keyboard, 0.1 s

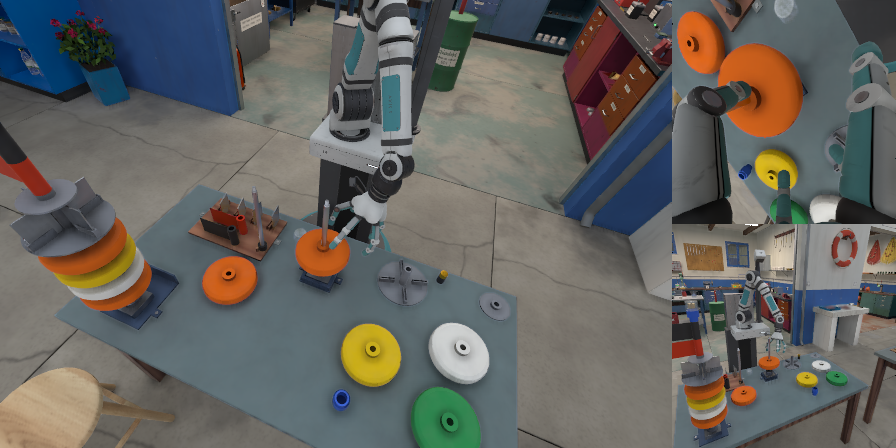R 108 706 605, -33 94 -11, 88 27 -39, 124, tips 0 -71 147, 104 -34 136, 41 56 147, -41 57 147, -105 -34 136. Base. Camera 913, 6 74 67, 100 -8 0

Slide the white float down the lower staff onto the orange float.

> d3 w2 z2 thumb 0 1 0 index 1 0 -1 little -1 -1 -1
